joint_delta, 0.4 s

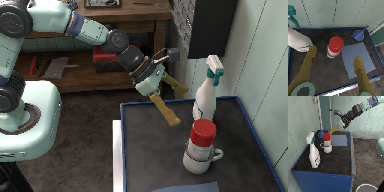R joints -1 18 102 -44 22 -122, 492 -54 242, 66 -26 -70, -36 -93 0, 100. Torso joints 877. Camera 365 -501 722, 6 71 -70, 100 -9 0

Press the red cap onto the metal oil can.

R496485508514510488500
